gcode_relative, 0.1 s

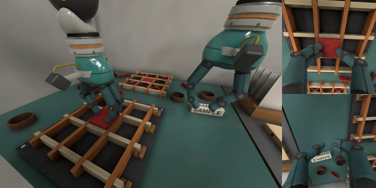R 419 -103 921, 2 9 -100, 25 96 9, 20, tips 0 -19 145, 12 18 147, -12 18 147. L 388 152 882, 1 0 -100, 25 97 0, 35, tips 0 27 145, 12 -25 146, -12 -25 146. Base. Head 10 30. Camera 197 15 1059, 85 15 -50, 17 -99 0

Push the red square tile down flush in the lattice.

T1 G91 G1 X0.0 Y0.0 Z0.0 A0.0 B0.0 C0.0 S19.5
T2 G91 G1 X0.6 Y0.1 Z-2.1 A0.0 B0.0 C0.0 S35.2
